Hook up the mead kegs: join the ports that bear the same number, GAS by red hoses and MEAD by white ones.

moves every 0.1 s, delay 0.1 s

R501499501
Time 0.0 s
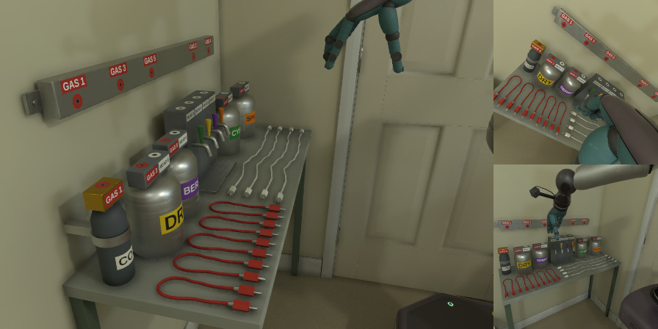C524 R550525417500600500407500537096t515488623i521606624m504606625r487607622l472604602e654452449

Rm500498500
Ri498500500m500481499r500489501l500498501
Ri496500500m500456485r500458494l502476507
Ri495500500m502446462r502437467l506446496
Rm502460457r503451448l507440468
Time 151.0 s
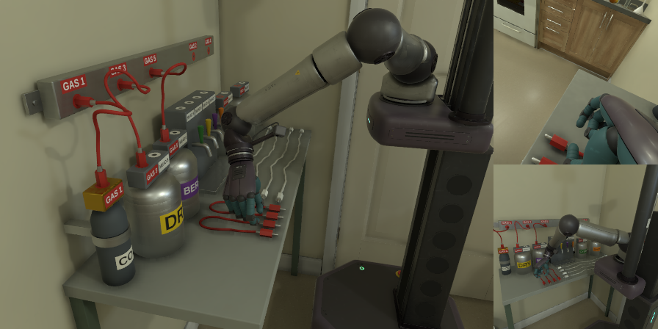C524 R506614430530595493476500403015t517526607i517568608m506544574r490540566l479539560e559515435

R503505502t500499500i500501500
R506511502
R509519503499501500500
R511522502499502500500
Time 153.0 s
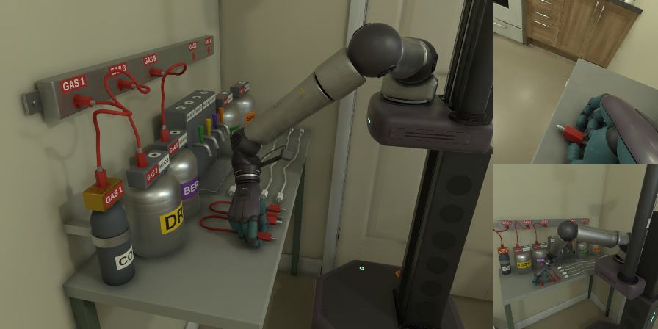C524 R508626426529595490467500406015t516526606i517568608m506544574r490540566l479539560e560521432

Ri501495500
Ri501495500
Rt500502500i500495500
Rt500502500i500495500
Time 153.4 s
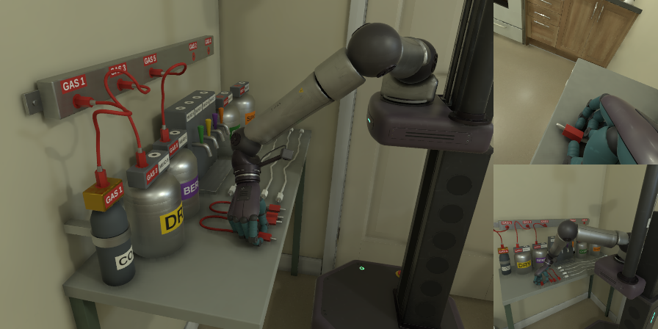C524 R508626426529595490467500406008t517530606i518562608m506544574r490540566l479539560e560521433

Rt500500499i500498499
Rt501505498i501495497m500500498r500500498l500501498
Rt501509496i502492495m500500497r500500497l501500497
Rt501509496i502491495m500500497r500500497l501500497
Rt500508497i501491497m500500497r500500497l501501497
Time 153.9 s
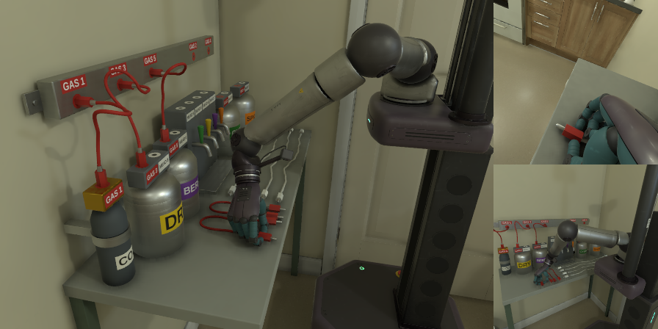C524 R508627426529595490467500406005t518531605i518559607m506544572r490540564l479539558e560521433

Rt500504499i500495499m500500497r500500497l501500498
Rm500500497r500500497l500500498
Rt500505498i501494498m500500497r500500497l500500498
Rt500506497i501492497m500500497l500500498
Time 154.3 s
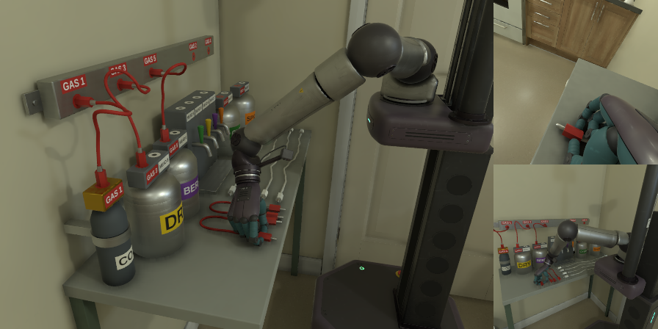C524 R508626426529595490467500406004t518532606i518560607m506544568r490540560l479539555e560521433

Rt500507496i501491496m500500497r500501498l500501498
Rt501508496i502490495m500500497
R501495501t501509496i502489495m500501498r500501499l500501499
R501489501t501509495i502490495r499501499l500501499
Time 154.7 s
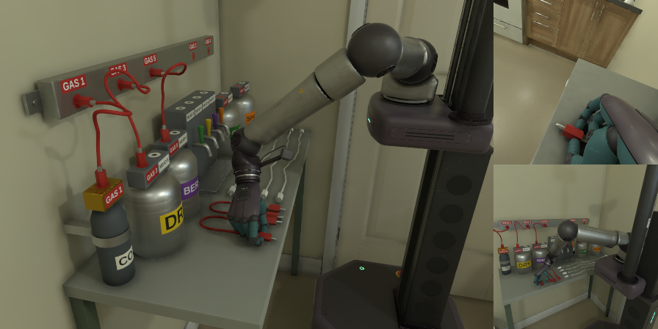C524 R508626426529595490467500406004t518533606i518559607m506544564r490541558l479540552e560521433

R501479500m500501499
R501471500t500506496i501493497r500501499l500501499
R501470500t500503498i501496499r500501499
R501474501e508486499
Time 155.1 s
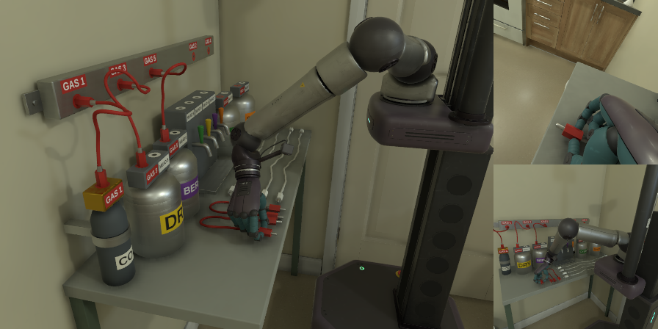C524 R508622426529595490467500406004t518533606i518559607m506545563r490542557l478542551e561518433

R501483501i501495498r500501499
hold
hold
hold
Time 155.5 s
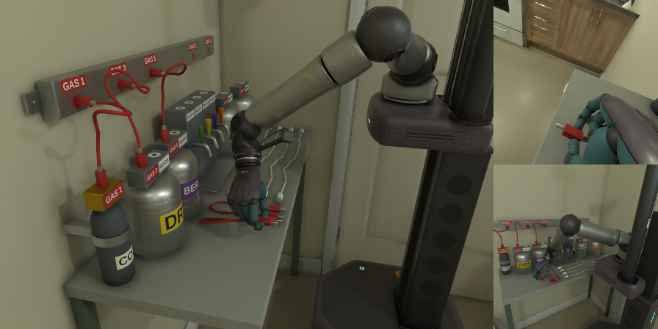C524 R508616426529595490467500406005t518532607i518560608m506545563r490543556l478542551e563514432

hold
R505487511501501503500t500504497i501494497
R508475521502501506500t500508495i501491495m500500501r500500501
R513460534503502509500t500509495i501490495
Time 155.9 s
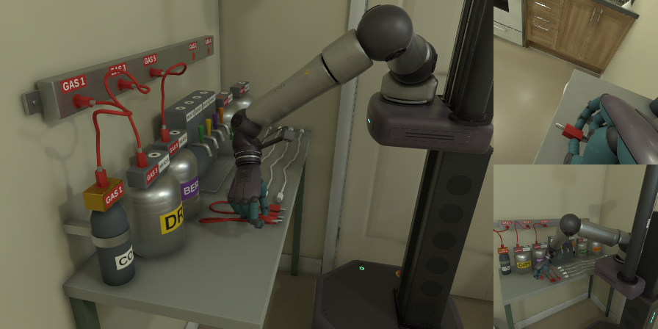C524 R508614427528596490466500406005t518532607i518559608m506545563r490543556l478542551e563513432

R516450541505502512500t501510494i502489495e529459501
R518445546506502513500t501512493i502488494r499501500e534456502
R518443548506502514500t502515491i503486492m500500499e537456504
R518442549506502513500t502517490i503484491e537456508
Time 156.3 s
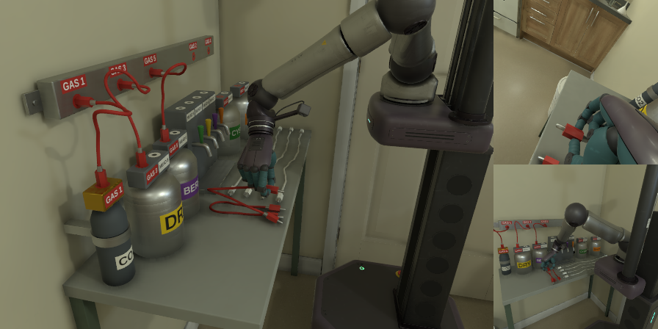C524 R512600439516599494464500407004t517533606i518559607m506545563r490543556l478542551e571501432

R518442550506503513500t503518489i504482490e538457511
R519442549506503513500t503520488i504480488e539459513
R519442549506503514500t503520487e541461515
R519443549506502514500i504481488e541464516
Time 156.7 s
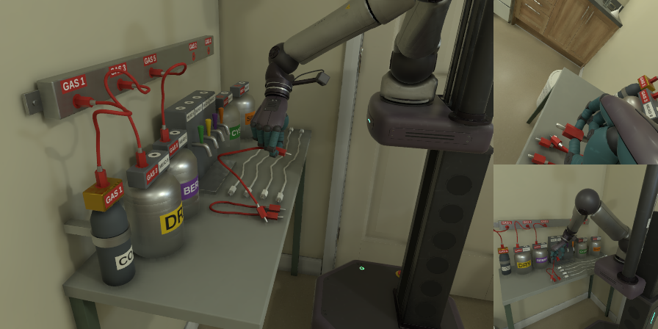C524 R517582455501600501461501408003t517533606i519558607m506545563r489543556l478542551e583488435

R519445551506502514500e540468517
R520454555506500516500e533473517
R520465560506498518500e523477517
R521477565506496521500e510480519
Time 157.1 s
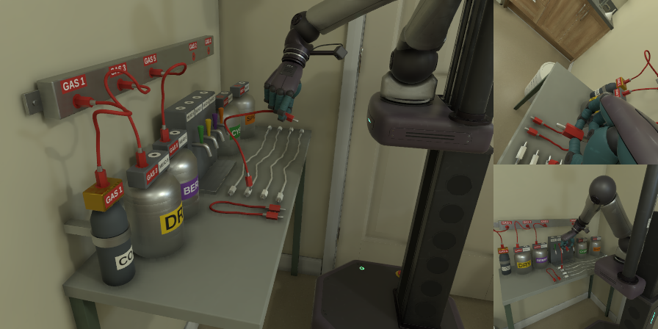C524 R523566470485599507460500408003t518534606i519558607m506545563r489543556l478542551e595477440

R522486568506495523500e497480523
R522492571507494524500
R521494572507493525500
R514495571507493525500
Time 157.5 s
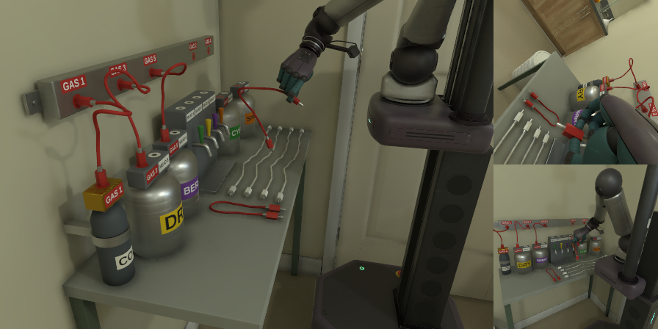C524 R529561491462592512465497406003t518534606i519558607m506545563r489543556l478542551e596470447

R505496568508494525500
R489496564508496525500
R475496559509497524500e454489560
R463496557509498524500e443504551
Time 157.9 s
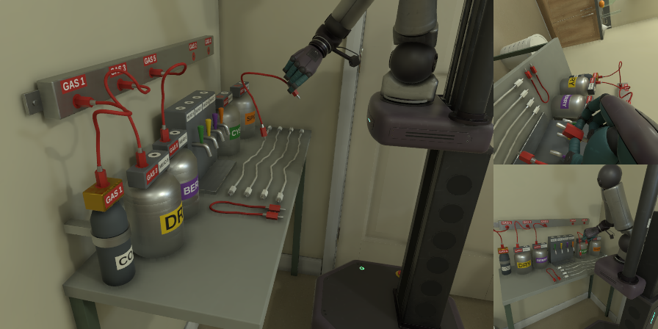C524 R529559512438577515472497404003t518534606i519558607m506545563r489543556l478542551e586461466

R456496557509499524500t502517489i504482489r500500499e434517544
R452497557509499525500t502514491i503485492e432525545
R451497558509499526500t501510494i502489495m500501499r500501498l500500499e434530547
R452498558509499526500m500500499r500500499e440533548
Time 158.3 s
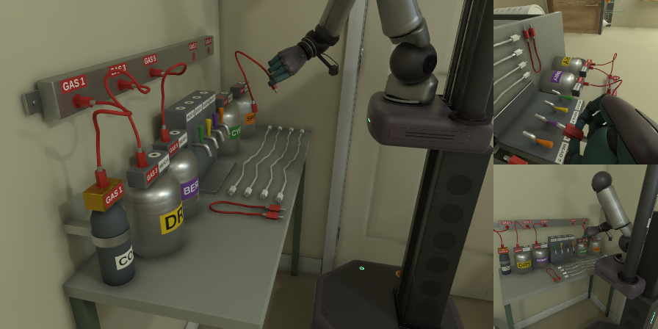C524 R515557529421558521474500403003t518534606i518559607m506545562r490543556l478542551e568464481

R453498557508499525500t501512492i503487493e447535549
R460498549507499522500t501515490i503485491m500500501l501500501e458532543
R469498538505500518500t501517489i501483489m500500501r500500501
R481498524504500512500t503518488i500482488
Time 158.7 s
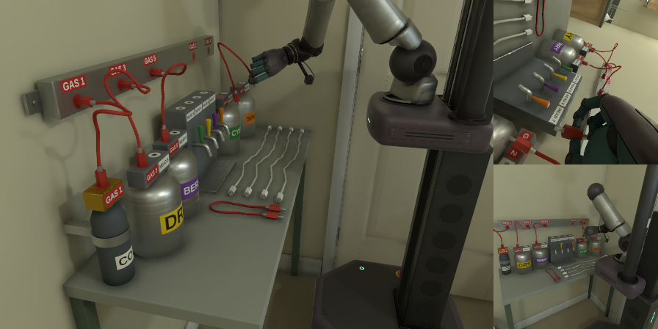C524 R500556546409534524475502403003t517534606i522558607m506545562r490543555l478542550e551474495

R490499513t504516490i501483490
Rt504513492i502486492r500500499
Rt502509495i502490496m500500499r500501499l500500499
Rt501508495i502491496
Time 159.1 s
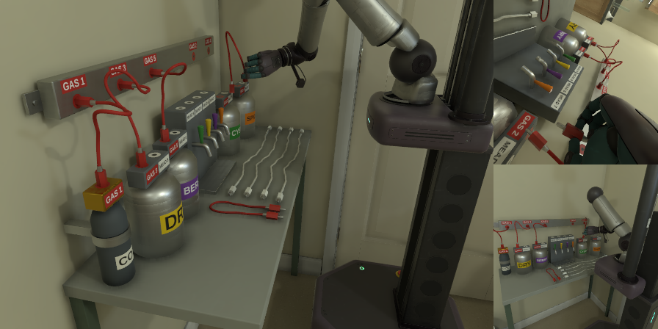C524 R496555551407526525475503403003t518534606i518559607m506545563r490543556l478542551e547478501

Rt500508495
Rl500500501
hold
hold
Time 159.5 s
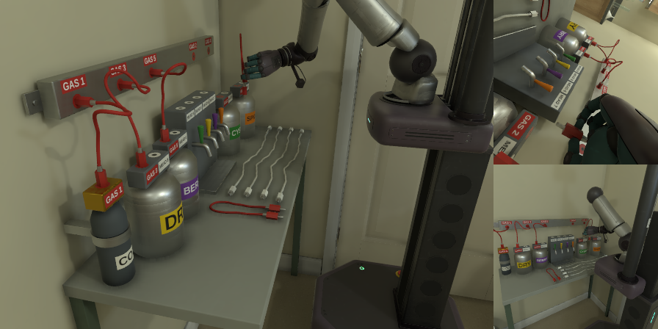C524 R496555551407526525475503403004t518533606i519559608m506545562r490544555l478542550e546478501

R502500499
hold
hold
R501499500
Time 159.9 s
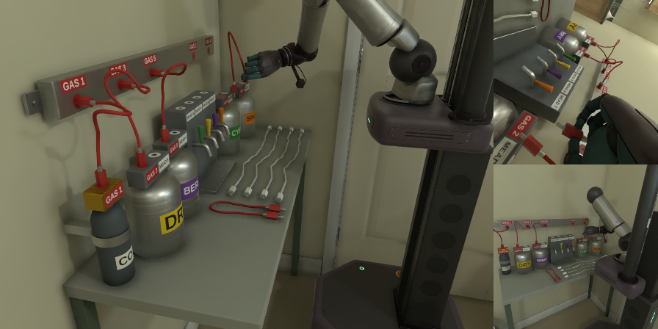C524 R496556551407526525475503403004t518533606i519559608m506545562r490544555l478542551e546478501

hold
hold
hold
hold
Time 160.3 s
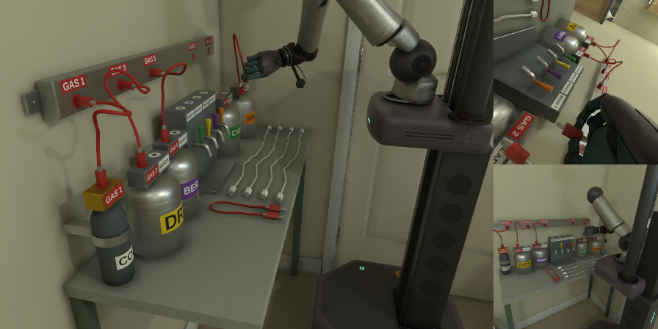C524 R496556551407526525475503403004t518533606i519559608m506545562r490544555l478542551e546478501

hold
hold
hold
hold
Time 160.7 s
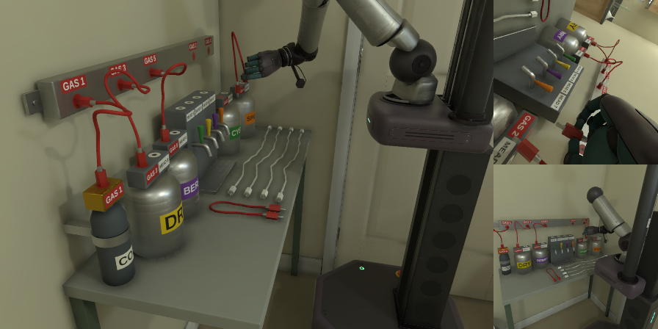C524 R496555551407526525475503403004t518533606i519559608m506545562r490544555l478542551e546478501

hold
hold
hold
hold
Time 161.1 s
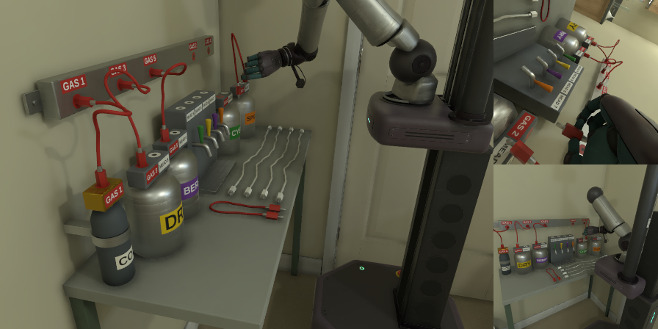C524 R496555551407526525475503403004t518533606i519559608m506545562r490544555l478542551e546478501

hold
hold
hold
hold
R497507502499500501500
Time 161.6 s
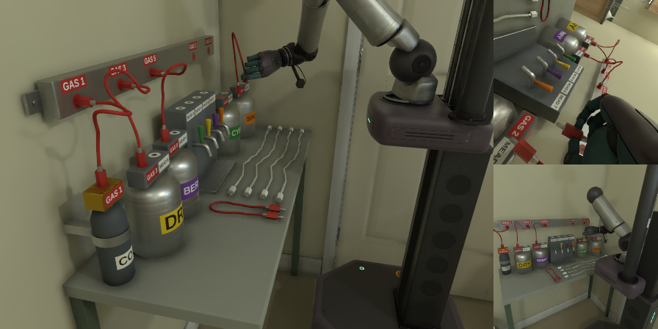C524 R496556551407526525475503403004t518533606i519559608m506545562r490544555l478542551e546478501

R492515503498500501500
R484521505498501501500
R479521507498501501500
R474515507
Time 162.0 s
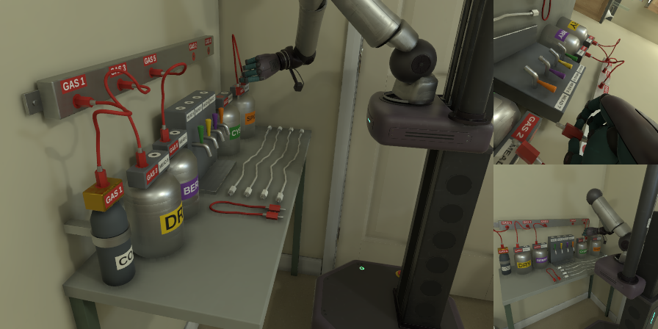C524 R494559551407526525475501403004t518533606i519559608m506545562r490544555l478542551e544481503

R472509508
R470504508
R470502508
R471501507
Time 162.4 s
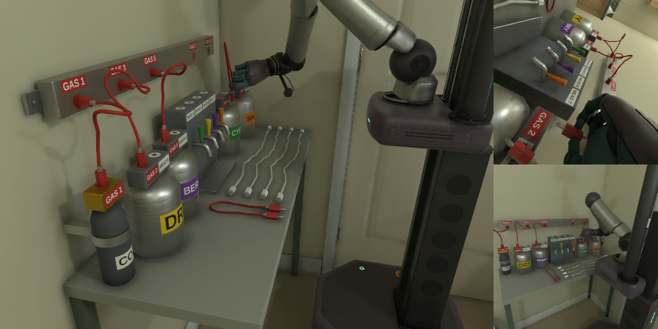C524 R485563554407526525474500403004t518533606i519559608m506545562r490544555l478542551e541486505

R474501507
R481501505
R487501504
R494501502
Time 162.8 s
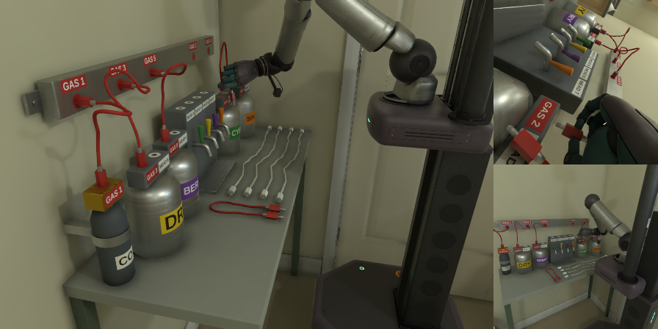C524 R477564556407526525474500403004t518533606i519559608m506545562r490544555l478542551e539488506

hold
hold
hold
hold
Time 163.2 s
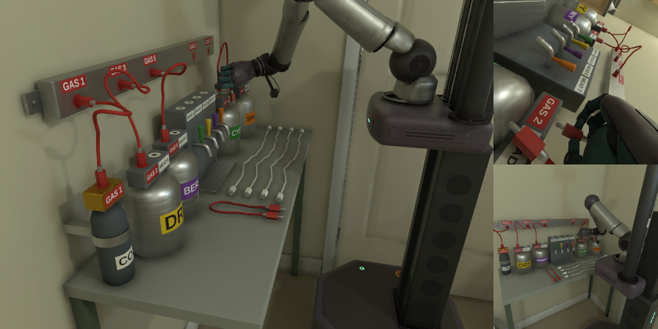C524 R475564557407526525474500403004t518533606i519559608m506545562r490544555l478542551e539489507

R502500500
R502501500
R502503500
R502504500
R502505500e496507499
R502505500
